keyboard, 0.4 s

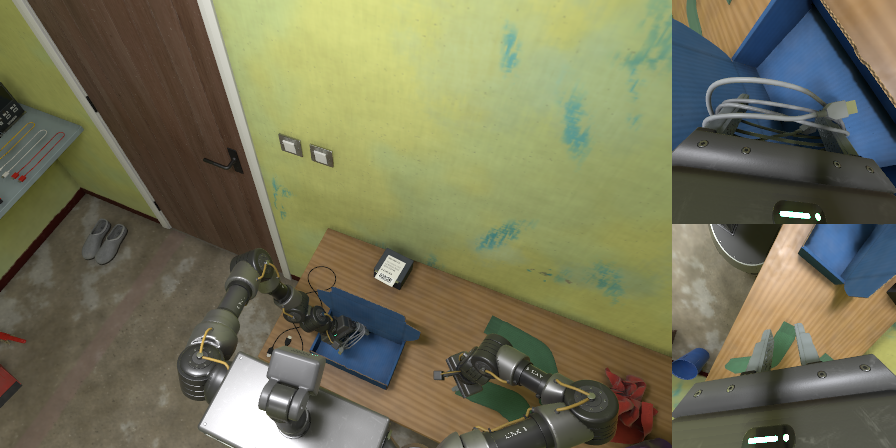R 272 1471 359, -15 99 6, -35 -11 93, 30. L -11 1703 567, 65 75 -8, -74 62 -27, 93. Base. Camera 1793, -4 85 52, 100 5 0

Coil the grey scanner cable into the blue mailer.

L> a15 f37 w16 i12 q6 j17 x7
